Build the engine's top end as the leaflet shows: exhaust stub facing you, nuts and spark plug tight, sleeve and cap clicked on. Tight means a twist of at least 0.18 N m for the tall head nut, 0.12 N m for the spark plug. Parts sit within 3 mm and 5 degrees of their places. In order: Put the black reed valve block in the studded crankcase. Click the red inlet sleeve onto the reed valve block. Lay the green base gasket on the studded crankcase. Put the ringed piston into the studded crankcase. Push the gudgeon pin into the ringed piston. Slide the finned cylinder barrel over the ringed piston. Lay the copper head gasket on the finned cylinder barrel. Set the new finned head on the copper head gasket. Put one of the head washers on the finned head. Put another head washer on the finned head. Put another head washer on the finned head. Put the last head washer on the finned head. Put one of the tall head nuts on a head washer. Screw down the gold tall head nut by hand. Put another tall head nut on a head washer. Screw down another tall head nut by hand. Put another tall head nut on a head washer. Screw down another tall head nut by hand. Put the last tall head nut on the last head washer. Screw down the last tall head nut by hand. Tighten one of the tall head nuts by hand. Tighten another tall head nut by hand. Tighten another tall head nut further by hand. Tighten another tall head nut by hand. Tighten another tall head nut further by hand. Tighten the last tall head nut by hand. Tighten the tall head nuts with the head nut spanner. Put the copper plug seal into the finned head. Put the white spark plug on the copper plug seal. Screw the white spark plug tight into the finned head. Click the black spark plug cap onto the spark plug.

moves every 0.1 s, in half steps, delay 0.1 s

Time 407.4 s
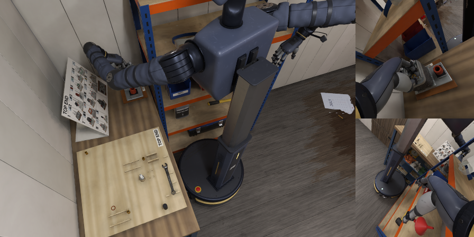C556 R645723493500600500412500452096t515488623i521606624m504606625r487607622l472604602e668623451 L409738495500600500409500458002t514454620i524443623m506431626r490460566l479461560e430681427

L509494512
L505494511
hold
hold
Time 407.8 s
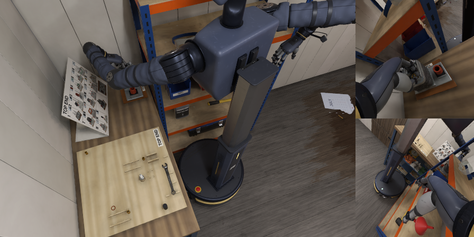C556 R645723493500600500412500452096t515488623i521606624m504606625r487607622l472604602e668623451 L408738495500600499409500458002t514454619i524442623m506431626r490460566l479461560e430681427

hold
hold
hold
hold
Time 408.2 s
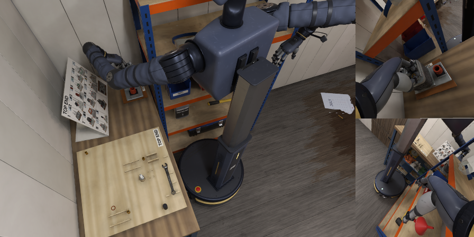C556 R645723493500600500412500452096t515488623i521606624m504606625r487607622l472604602e668623451 L408738495500600499409500458001t515452619i524442623m506430626r490460566l479461560e430681427

hold
Lt506475483i497514494
Lt503487493i498507497
Lt499506502i502492503
Lt500520506i502482505m501497499
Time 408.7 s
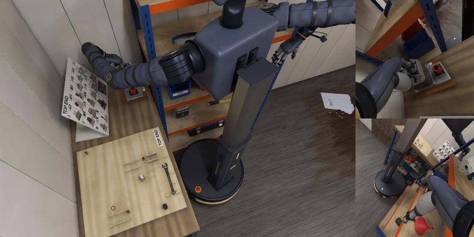C556 R645722493500600500412500452096t515488623i521606624m504606625r487607622l472604602e668623451 L407737494500600500409500458000t515446616i522452619m506429626r490460566l479461560e430681427

Lt500528508i503477507
L510498516t500527506i503470508m500499500
L506490517t500513503i503465508m500503500
L506480519t500503501i502463506m500504500
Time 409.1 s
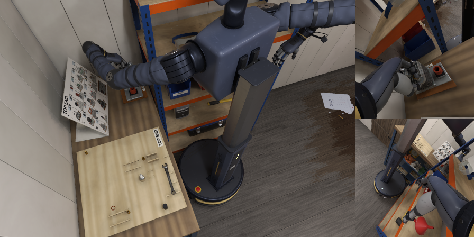C556 R646723493500600500412500452096t515488623i521606624m504606625r487607622l472604602e668623451 L408735494500600499409499459024t515476624i523446620m506427625r490460566l479461560e430681427

L511472520t500498500i501464504m500503500
L507482511i499496501
Li499514500
R499498496 L496498493i500518500
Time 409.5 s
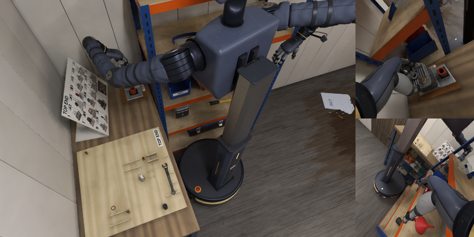C556 R646723494500600500412500453096t515488623i521606624m504606625r487607622l472604602e668623450 L410731498500600500409500459038t515476624i524416626m506430625r490460566l479461560e429680427

Li500511499
L497500497
hold
L503500503
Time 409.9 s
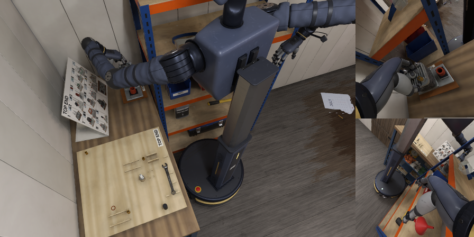C556 R645723493500600500412500452096t515488623i521606624m504606625r487607622l472604602e668623451 L409731496500600500409500459030t515476624i524430625m506430625r490460566l479461560e429680426

R502500500 L503500503
hold
hold
hold
